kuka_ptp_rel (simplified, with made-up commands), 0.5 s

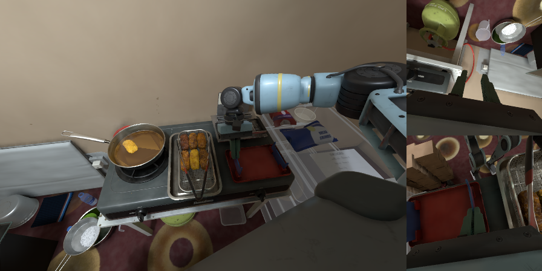R joints 126 46 -110 90 116 -88 54, 464 -264 687, -52 13 -85, 26 97 -1, 3. L joints 46 87 -75 135 -31 -43 -79, 350 345 591, 70 -15 -69, 20 98 0, 32. Torso joints 248. Base. Head -24 49. Camera 233 -32 1144, 60 -27 -75, -41 -91 0

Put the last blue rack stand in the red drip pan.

R: PTP_REL {A1 -1.56, A2 -0.54, A3 -0.10, A4 -1.15, A5 -0.79, A6 0.99, A7 -0.78}
R: GRIP(0.3)
